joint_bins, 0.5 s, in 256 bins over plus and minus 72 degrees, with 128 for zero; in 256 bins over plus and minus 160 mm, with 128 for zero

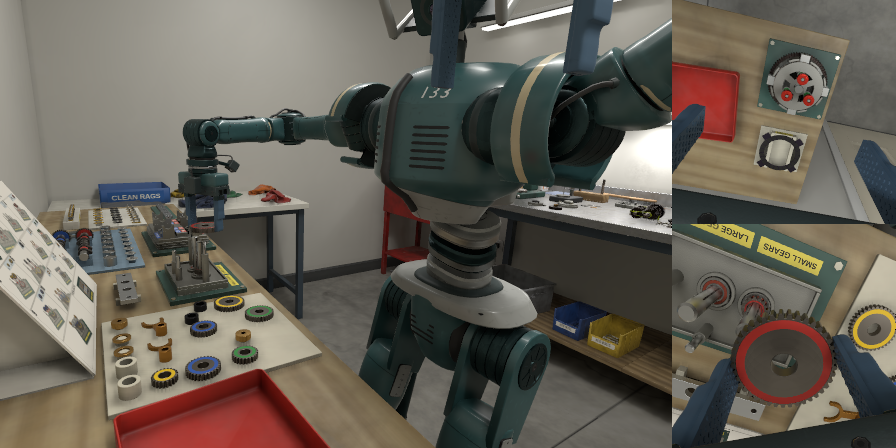R joints 65 87 -69 115 87 -87 -7, 359 -416 160, 0 0 -100, -57 82 0, 69. L joints 5 126 29 117 -43 98 -141, 289 300 433, 0 0 -100, 0 100 0, 110. Torso joints 477. Base. Camera 564 515 379, -50 -83 -23, -86 51 3

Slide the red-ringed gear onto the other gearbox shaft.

123 130 127 106 129 134 88 138 128 128 128 128 128 128 128 255 128 128 128 128
